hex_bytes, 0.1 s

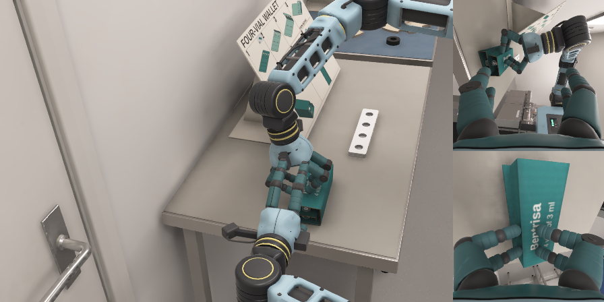R 103 730 877, 27 96 -9, 91 -28 -30, 18, tips 19 -17 109, 19 17 109, -19 17 109, -19 -17 110. L 65 630 737, 31 9 95, 3 -100 8, 112, tips 19 66 131, 19 -66 131, -19 -67 131, -19 66 131. Base. Camera 765, -5 57 82, 100 8 0

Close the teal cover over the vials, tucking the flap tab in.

7FC8057ED8438017FFD3C80080080080080C808800800800800800800800800800800800800000800800800800800800800800800800800800800800800
